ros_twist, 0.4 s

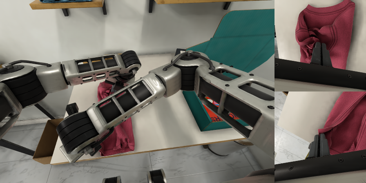R 262 132 828, 22 21 -95, 64 -77 -2, 3. L 494 48 822, 23 39 -89, -17 -89 -43, 2. Base. Head -8 50. Camera 116 -11 1248, 64 -9 -77, -14 -99 0

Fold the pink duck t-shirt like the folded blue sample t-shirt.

right_twist: {linear: {x: -0.003, y: -0.008, z: -0.003}, angular: {x: 0.14, y: 0.18, z: -0.64}}
right_gripper: {position: 0.000}
left_twist: {linear: {x: 0.000, y: 0.000, z: 0.000}, angular: {x: 0.00, y: 0.00, z: 0.00}}
left_gripper: {position: 0.000}
cmd_vel: {linear: {x: 0.000, y: 0.000}, angular: {z: 0.000}}
head: {pan: 0.00, tilt: 0.00}
